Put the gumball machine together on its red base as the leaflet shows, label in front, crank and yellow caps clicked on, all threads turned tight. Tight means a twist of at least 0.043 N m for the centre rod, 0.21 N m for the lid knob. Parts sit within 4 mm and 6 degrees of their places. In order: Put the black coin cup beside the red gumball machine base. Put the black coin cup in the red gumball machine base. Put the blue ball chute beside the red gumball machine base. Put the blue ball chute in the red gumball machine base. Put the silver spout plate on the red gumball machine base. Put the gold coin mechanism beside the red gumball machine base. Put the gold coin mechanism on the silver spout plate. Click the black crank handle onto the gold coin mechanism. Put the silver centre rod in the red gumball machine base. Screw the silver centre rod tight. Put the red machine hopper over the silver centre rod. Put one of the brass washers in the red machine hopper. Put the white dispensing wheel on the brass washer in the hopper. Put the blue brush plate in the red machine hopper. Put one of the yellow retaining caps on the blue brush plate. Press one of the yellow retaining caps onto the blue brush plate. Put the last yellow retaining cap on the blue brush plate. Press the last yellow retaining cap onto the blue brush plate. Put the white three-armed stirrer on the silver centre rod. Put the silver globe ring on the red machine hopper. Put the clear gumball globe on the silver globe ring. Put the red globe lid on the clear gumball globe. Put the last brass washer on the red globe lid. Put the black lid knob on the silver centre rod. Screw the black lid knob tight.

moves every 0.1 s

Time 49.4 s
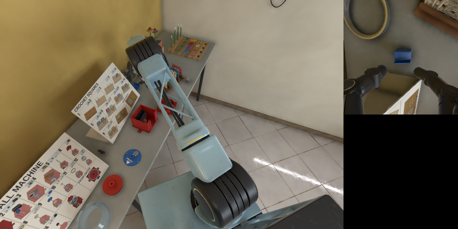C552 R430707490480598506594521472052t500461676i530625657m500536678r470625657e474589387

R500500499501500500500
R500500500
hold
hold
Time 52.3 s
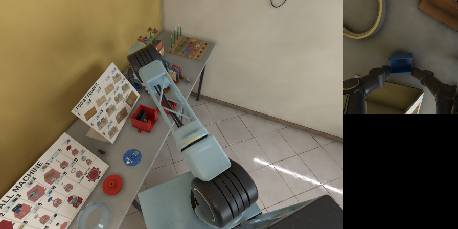C552 R429720490480598505595521476036t500470676i530613667m500529678r470613667e473598389

Ri500492505m500488497r500492505
Ri500494504r500492505
R500498500i500493504r500492505
R500491500
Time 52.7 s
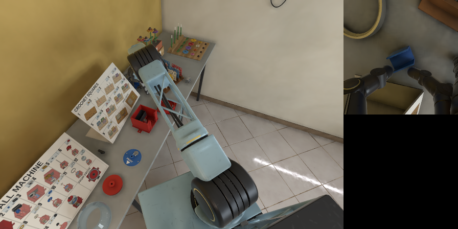C552 R429720490480598505595520476023t500474675i530605672m500521676r470603672e473598389

R501481499t500506499i500497502m500494499
R502468498500501500500t500506499i500497501m500496499r500498501
R501474498t500497502i500523483m500505503r500524482
R500488498t500499502m500503503r500525482
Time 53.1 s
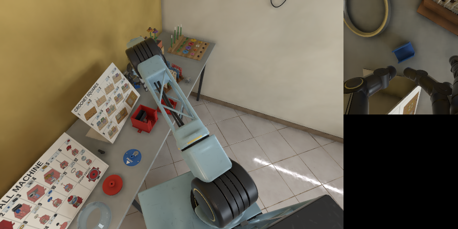C552 R429710490480598506595521475014t500479674i530604672m500516675r470604672e473590387

Rt500501502m500501503
hold
Rt500504500i500503498m500496500
Rt500505500m500495500
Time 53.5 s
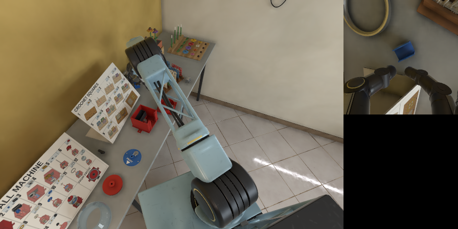C552 R429710489480598505595521475014t500480676i530625657m500517678r470624657e473590387

Rt500505500m500495500
Rt500504500m500495500
Rt500505500m500495500
Rt500505500m500495500
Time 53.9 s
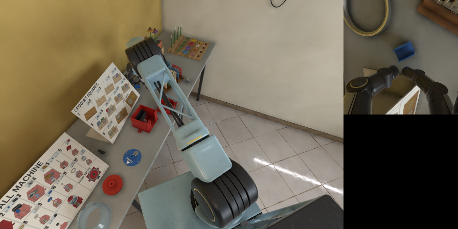C552 R429710489480598505595520475003t500485676i530625657m500511678r470625657e473590387

Rm500495500
R501499500501496500500t500505500
R503498501503492500500t500506498i500499501m500490496r500498502
R504497502503490501500t500512495i500493506m500482491r500493506
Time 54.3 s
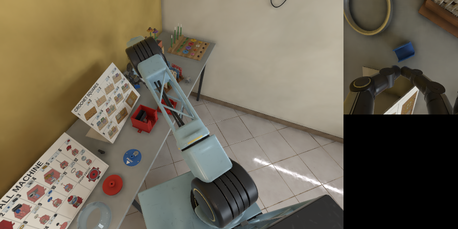C552 R430710489480598506596521481000t500489676i530625657m500508679r470624657e474589387

R503497502503489501500t500506498i500491508m500490496
R503499502502492500500t500503499i500491507m500495498r500492506
Rt500502499i500494505m500496498r500492506
Rt500502499r500492506
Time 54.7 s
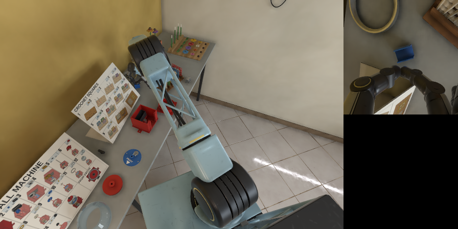C552 R431709490479598507597522492000t500489676i530615665m500508678r470615664e475588387

Ri500498501r500493505
Rt500489500i500500499m500509499
Rt500485499i500492505r500486508
Rt500484500i500490506r500490505
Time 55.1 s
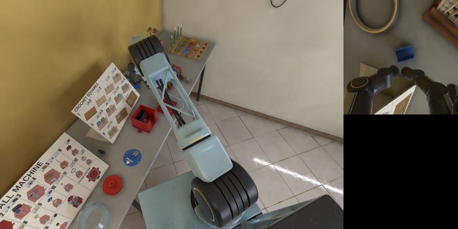C552 R431709490479598507597522492008t500482676i530612667m500513677r470607670e475588387

Rt500482500i500483510m500510500r500482509
Rt500482500i500482509m500511500r500482508
Ri500482508m500511501r500482507
Rt500492500i500482507m500512501r500482506
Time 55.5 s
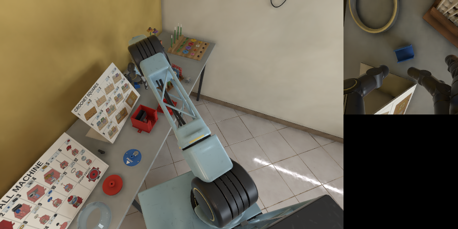C552 R431709490479598507597522492039t500463676i530591678m500525677r470585681e475588387

Ri500482506m500513501r500486504
Ri500485504r500489502
Ri500489502r500493501
Ri500492501m500503500r500494500
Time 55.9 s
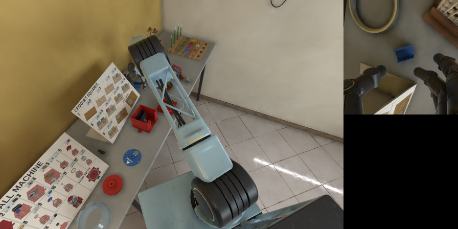C552 R431709490479598507597522492054t500460676i530572684m500537678r470570684e475588387

Ri500493500r500494500
Ri500493500r500494500
Ri500494500r500494500
R501499500501498500500i500494500r500494499
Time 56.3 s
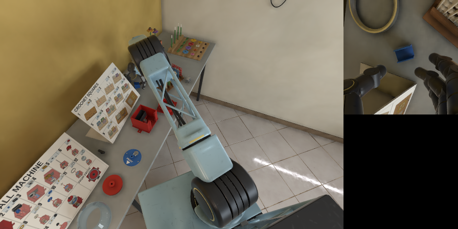C552 R431709490479598507597522492056t500459676i530564684m500538678r470563684e475588387

R502498501502495500500i500494499r500494499
R502498501502493500500i500494499r500495499
R502498501502493501500i500494499r500494499
R502499502503492501500i500494499r500494499
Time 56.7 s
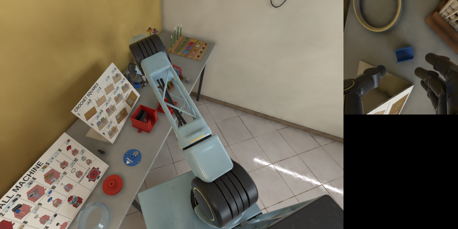C552 R431709490478597507598522501056t500459676i530556683m500538678r470556683e477587387

R503498502503492500500i500494499r500494499
R503498501503491500500i500494499r500494498
R503498502503491500500i500494498r500495498
R503498502503492500500i500495498r500495498
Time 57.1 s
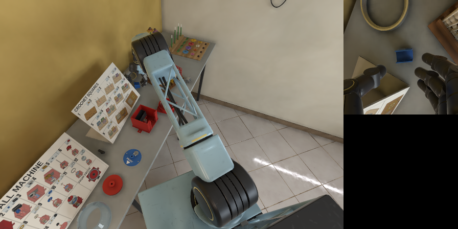C552 R433708491477597509597522514056t500459676i530549682m500538678r470548681e479585388

R503498502502493500500i500495498r500495498
R502498501502494500500i500495498r500494498
R502498501502494500500i500495498
hold
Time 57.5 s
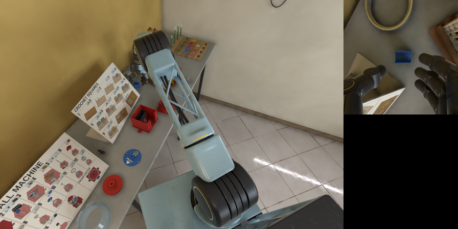C552 R433707492476597510595521524056t500459676i530542679m500538678r470541679e480584388

R500500500501498500500
R500500500
hold
hold
